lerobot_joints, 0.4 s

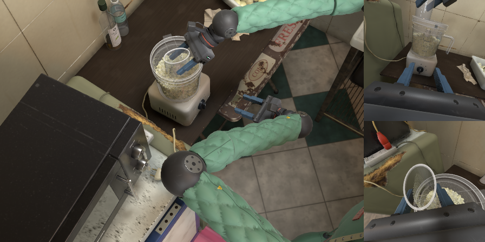R joints 106 50 -98 102 109 -37 -11, 876 -132 359, 44 70 -57, 85 -53 -1, 54. L joints 110 0 -114 121 33 -106 128, 648 -189 227, 96 6 -26, 6 -100 0, 50. Torso joints 568. Camera 344 486 1632, 28 -32 -90, -81 -58 -5
{"right_j1.pos": 105.6, "right_j2.pos": 50.5, "right_j3.pos": -97.9, "right_j4.pos": 102.1, "right_j5.pos": 109.2, "right_j6.pos": -37.2, "right_j7.pos": -11.0, "right_grip.pos": 49, "left_j1.pos": 109.6, "left_j2.pos": 0.4, "left_j3.pos": -114.3, "left_j4.pos": 121.1, "left_j5.pos": 33.4, "left_j6.pos": -105.6, "left_j7.pos": 127.8, "left_grip.pos": 45, "t1.pos": 568.2}

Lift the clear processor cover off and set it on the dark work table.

{"right_j1.pos": 106.7, "right_j2.pos": 54.7, "right_j3.pos": -95.7, "right_j4.pos": 102.1, "right_j5.pos": 113.4, "right_j6.pos": -41.5, "right_j7.pos": -15.5, "right_grip.pos": 40, "left_j1.pos": 109.6, "left_j2.pos": 0.4, "left_j3.pos": -114.3, "left_j4.pos": 121.0, "left_j5.pos": 33.5, "left_j6.pos": -105.6, "left_j7.pos": 127.7, "left_grip.pos": 45, "t1.pos": 567.8}
